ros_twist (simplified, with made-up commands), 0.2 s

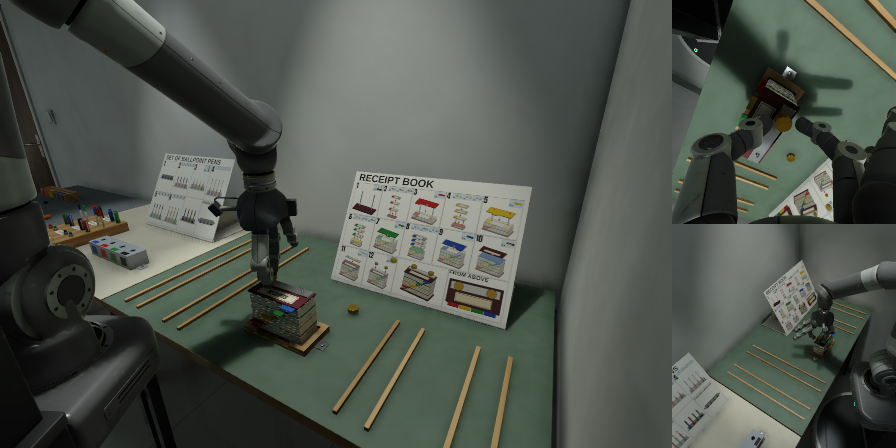R 312 -249 126, 2 0 -100, 100 2 2, 29, tips 0 -27 176, 30 125 157, 0 25 178, -30 120 161. Base. Camera -286 -436 449, 93 7 -35, 7 -100 -3

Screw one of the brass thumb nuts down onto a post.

twist: {linear: {x: 0.000, y: 0.000, z: 0.000}, angular: {x: 0.00, y: -0.01, z: 1.78}}
gripper: {position: 0.029}
thumb: {thumb_x: 0.000, thumb_y: 0.000, thumb_z: 0.000}
index: {index_x: 0.000, index_y: 0.000, index_z: 0.000}
middle: {middle_x: 0.000, middle_y: 0.000, middle_z: 0.000}
ring: {ring_x: 0.000, ring_y: 0.016, ring_z: -0.017}
cmd_vel: {linear: {x: 0.000, y: 0.000}, angular: {z: 0.00}}
